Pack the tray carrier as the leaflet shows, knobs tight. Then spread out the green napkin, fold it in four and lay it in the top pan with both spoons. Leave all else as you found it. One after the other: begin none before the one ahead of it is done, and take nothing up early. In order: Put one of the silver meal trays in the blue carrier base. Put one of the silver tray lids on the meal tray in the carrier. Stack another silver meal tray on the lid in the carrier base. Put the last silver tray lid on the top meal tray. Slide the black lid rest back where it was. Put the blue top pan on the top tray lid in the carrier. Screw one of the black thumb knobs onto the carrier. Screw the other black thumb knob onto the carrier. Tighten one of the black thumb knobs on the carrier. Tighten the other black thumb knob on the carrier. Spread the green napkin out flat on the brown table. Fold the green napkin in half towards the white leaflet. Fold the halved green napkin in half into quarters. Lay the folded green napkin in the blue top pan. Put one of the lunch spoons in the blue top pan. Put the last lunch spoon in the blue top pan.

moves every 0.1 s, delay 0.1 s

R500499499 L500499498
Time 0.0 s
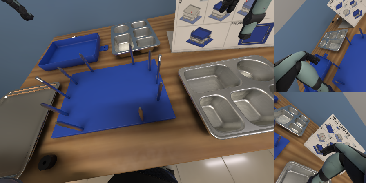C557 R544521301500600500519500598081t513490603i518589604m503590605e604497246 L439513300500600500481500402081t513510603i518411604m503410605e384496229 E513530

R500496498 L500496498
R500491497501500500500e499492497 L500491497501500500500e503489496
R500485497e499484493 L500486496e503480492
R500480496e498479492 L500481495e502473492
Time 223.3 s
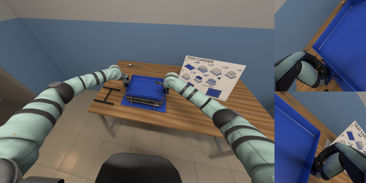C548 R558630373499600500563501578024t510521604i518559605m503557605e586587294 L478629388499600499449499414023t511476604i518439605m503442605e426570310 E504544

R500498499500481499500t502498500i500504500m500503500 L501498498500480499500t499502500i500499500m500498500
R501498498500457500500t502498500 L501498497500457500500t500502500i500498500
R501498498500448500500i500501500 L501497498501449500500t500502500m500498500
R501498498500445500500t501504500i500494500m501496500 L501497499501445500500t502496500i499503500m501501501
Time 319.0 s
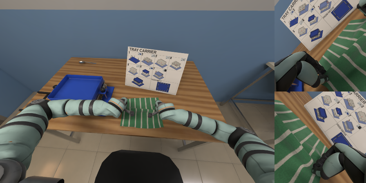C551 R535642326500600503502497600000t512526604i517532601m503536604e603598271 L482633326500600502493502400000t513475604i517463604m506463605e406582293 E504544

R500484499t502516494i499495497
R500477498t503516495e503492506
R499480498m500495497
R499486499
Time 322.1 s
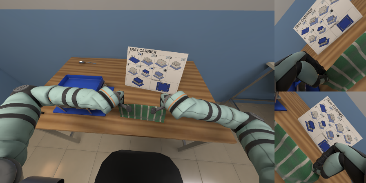C551 R535608317500600500507500600000t512528604i517532602m506537605e604587281 L481608320500600500493500400000t513475604i517463604m506463605e405569298 E504544

R502511527499500500500 L502511527498500500500
R502514528498500500500 L502513528498500500500
R503516529497500500500 L502516528497500500500
R503517528496500501500 L503518528496500500500
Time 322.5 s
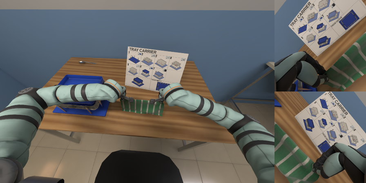C551 R536615329500600496507504600000t512528604i517532602m506537605e601589281 L482615333500600496493496400000t513475604i517463604m506463605e407572298 E504544

R502519527495500501500 L503519527495500500500
R502521525494500501500 L502521524494500500500
R502522522494500501500 L502522522494500500500
R502524520494500501500 L502523520493500501500
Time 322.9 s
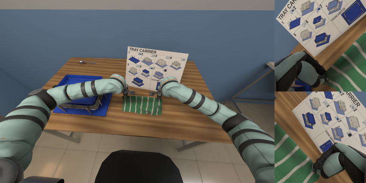C551 R537624340499599487507514599000t512528604i517533602m506537605e597590283 L483624344499599487493487401000t513475604i517463604m506463605e412576299 E504544

R502524519493500501500 L502524519493500501500
R502523517494500500500 L502523517494500500500
R501521516495500500500 L501521515495500500500
R501517514 L501517513497500500500
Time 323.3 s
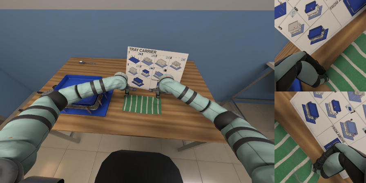C551 R537635349499597476507524597000t512528604i517532602m506537605e591591286 L483635353498597476493476403000t513475604i517463604m506463605e419579301 E504544

R501513511499500501500 L501512511
R501509508 L501509509500500500500
R501506506 L501507507i498510495m498505496
R500503504t502510496i500501500m498500498 L500503504t501487496i500504498m498499498
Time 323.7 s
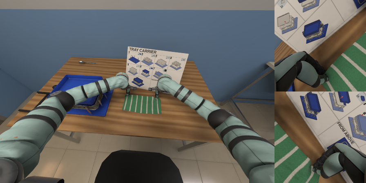C551 R538641354498596474507526596000t512528604i517532602m506537605e588591287 L484641358498596474493474404000t513475604i517463604m506463605e424581302 E504544

R500500502t502501500i501514504m498511501 L500500501t500497499i500488502m498489500
R500499501t501494501i501523504m499518501 L500499501t500504501i501480503m498482501
R500498501t501491501i501520502m499515500 L500498501t500506501i499481501m499485500
R500498501t500493501i500514500m499512500 L500498501i500484500m499490500
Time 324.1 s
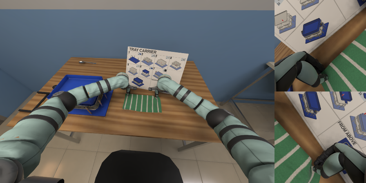C551 R538642355498597474507526596009t513526604i518547605m504549605e587591288 L484642359498597474493474404010t513475604i518453605m504450605e425581302 E504544

R501500502i500510500m499508500 L500500502i499487500m500493500
R501500503i500508501m500504501 L500500503i499490500
R501500502i500508501m500503501 L500500503i499491501
R500500502m500503501 L500500502
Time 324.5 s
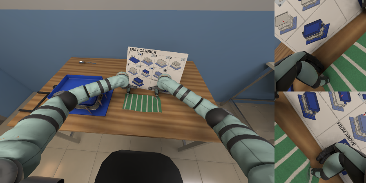C551 R538641357498597474507526596022t513521604i518555604m503557604e586591289 L484641361498597474493474404023t513479605i517443604m504443605e425581303 E504544

R500499503 L500499502m500498501
R501496504i500506502 L500496504
R501491505 L500491506i500494502
R502484506 L500483506501501500500i501497501m500501500
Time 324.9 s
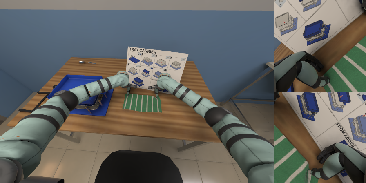C551 R538640358498597474507526596026t513521604i518561606m503558605e585589290 L484640362498597474493474404027t513479605i517437605m504441605e426580303 E504544

R503479504501498500500i500497500 L499478503501503500500i501504500
R506480496503493500500i500495499 L495475497502507499500i501506500
R509481488504489501500m500499500 L492471491503511498500i500506500e478487498
R512482484504486502500 L489469486504514498500
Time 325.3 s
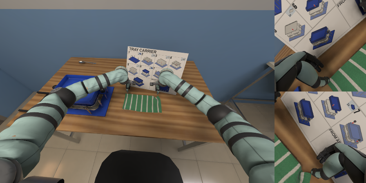C551 R540633358499597477500523597026t513521604i518559606m503559605e591587288 L483631362497597477485477404025t513479605i518440606m504442605e420575303 E504544

R513482482505484502500 L488467483505516497500
R513482481505483502500m500499500 L487466483505517497500
R513482481505483502500 L487467483505517497500
R514482481505483501500 L487467484505517498500
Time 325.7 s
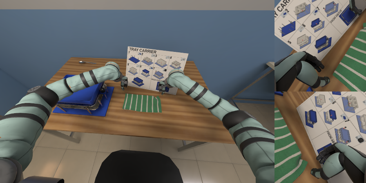C551 R546625351501599485475515596025t513521605i518558605m503558605e604586281 L477617356496599486462485409024t513479605i518443606m504442605e406569299 E504544

R514482481505483502500 L487467484504517498500
R514482481505483502500 L487467483504517497500
R514482482505483502500 L487467483505517497500
R513483483505484502500 L487469484504516497500
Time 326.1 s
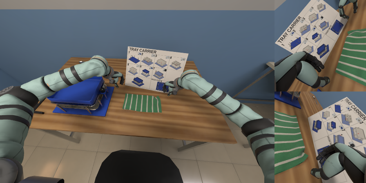C551 R552618344502600494451506587024t513521605i518558605m503558605e615583272 L472603350498600494439494421024t513479605i518443606m504442605e395563292 E504544

R512485485504486501500 L488472486503514498500
R509489489502490501500 L492479490503510499500
R505493493501494501500 L495487494502506499500
L498494497500503499500
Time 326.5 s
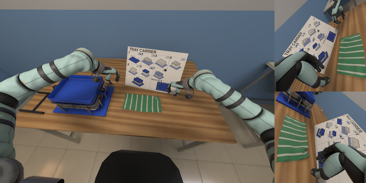C551 R557613339500600500435500576024t513521605i518558605m503558605e621580267 L468593345499600501425500433024t513479605i518443606m504442605e390558288 E504544

R501498499
hold
hold
R502498498501501500500 L503501498500502500500t500503500i500497500m500498500
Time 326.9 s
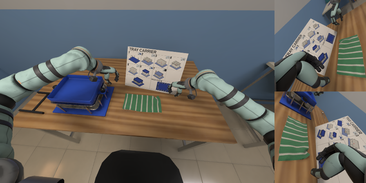C551 R557612338500600500435500576024t513521605i518558605m503558605e621580267 L467592344500600500424500435024t513479605i518443606m504442605e390558288 E504544

R504497497501502500500 L508504498500505500500t500508500i500492500m500492500
R508496495502504500500 L515508498500509500500t500513500i500487500m500487500
R512494494503507501500 L522513497501512500500t500513500i500487500m500487500
R516492493503509501500 L527516496501514499500
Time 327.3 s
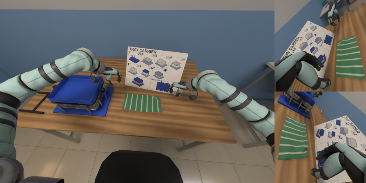C551 R560611337500600502438498579024t513521605i518558605m503558605e624579263 L472596344500600500418500443043t513488605i518433606m504432605e394562291 E504544

R519491491503510501500 L530517496500516499500
R521490491504511501500 L530518496500517500500
R521490491505512501500e510497479 L530519496501517499500
R521491490505512501500e509497479 L530519496501517499500
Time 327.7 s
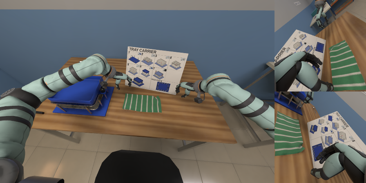C551 R568608334499600508452492587024t513521605i518558605m503558605e629577254 L485604343501600500407501464055t513495605i518427606m504427605e404570297 E504544

R521491490504512501500e509495480 L530518496500517499500
R520490490504512501500 L530518497500517499500
R520490491504512500500 L530518497501517500500
R521490491504512500500 L529519496501516500500
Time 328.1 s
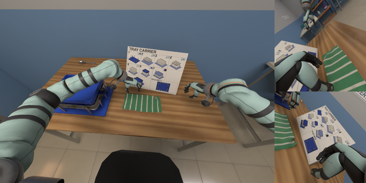C551 R578604330499599515469485594024t513521605i518558605m503558605e633574245 L499613342502600500400502490055t513495605i518427606m504427605e417577302 E504544

R521490490505512501500 L527520496500515499500
R520490490505512501500 L520523497500511499500
R520490491504511501500 L511525498501506500500
R520490491504512500500 L504527499501503500500
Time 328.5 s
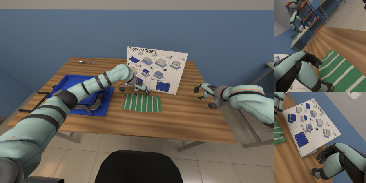C551 R587600327501598522487478597024t513521605i518558605m503558605e636570235 L509623341502600499401502510055t513495605i518427606m504427605e428582303 E504544

R520490491504512500500 L501527499
R520490490504512501500 L499526499
R520490490505512501500 L499524499
R519491491505511500500 L499519499
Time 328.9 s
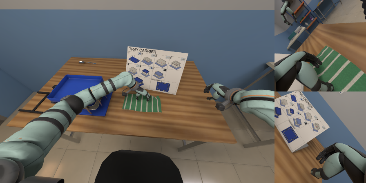C551 R597596323504596527505472596024t513521605i518558605m503558605e637568227 L510636341502600499401502512055t513495605i518427606m504427605e431588300 E504544

R519491491504511500500 L499513499
R516492492503510500500 L499509499
R512493494503508500500 L499506499t500497500i500501500m500503500
R508495496502505500500 L499503499t500495500i500503500m500505500
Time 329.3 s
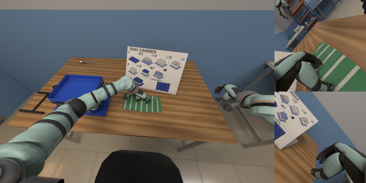C551 R604593321507595532519467593024t513521605i518558605m503558605e636569222 L510642341502600500401502512056t513495605i518427606m504427605e432590299 E504544

R504497498501503500500 Lm500505500
R501498499 Li500503500m500505500
Lt500495500i500504500m500505500
Li500504500m500505500
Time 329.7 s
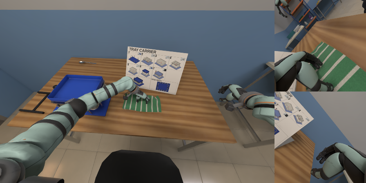C551 R607592320509594533524466591024t513521605i518558605m503558605e636570221 L510642342501600500401501512051t513495604i518430606m504432605e433590300 E504544

Lt500499500i500504500m500505500
Li500505500m500505500
Li500505500m500505500
R498498500 Li500506500m500505500
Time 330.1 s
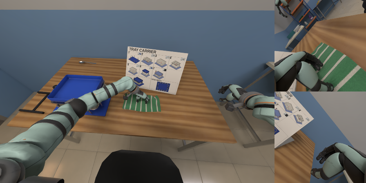C551 R607592320509594533524466591024t513521605i518558605m503558605e636570221 L510642342502600500401502512046t513495604i518435606m504438605e433590300 E504544

Li500506500m500505500
R498498500 Li500506500m500505500
Li500507499m500505500
Li500508499m500505500
